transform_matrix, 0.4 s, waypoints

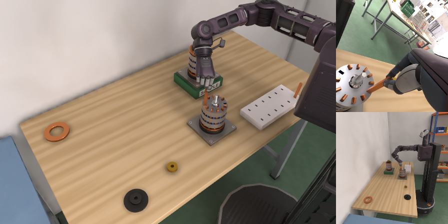R 418 75 221, -7 9 -99, -68 72 11, 0, tips 13 32 104, 14 45 106, 6 38 53, -9 36 47, -18 35 43. Base. Camera 65 772 891, 42 -55 -72, -79 -61 0
matrix: -0.728 -0.681 -0.075 0.418 -0.685 0.723 0.087 0.075 -0.005 0.115 -0.993 0.221; gripper: 0.000; thumb: 0.013 0.032 0.104; index: 0.014 0.045 0.106; middle: 0.006 0.038 0.053; ring: -0.009 0.036 0.047; little: -0.018 0.035 0.043
base: 0.000 0.000 0.000

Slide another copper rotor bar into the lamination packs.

matrix: -0.735 -0.675 -0.064 0.418 -0.678 0.731 0.077 0.075 -0.005 0.099 -0.995 0.175; thumb: 0.015 0.046 0.099; index: 0.016 0.030 0.100; middle: 0.006 0.038 0.052; ring: -0.009 0.036 0.046
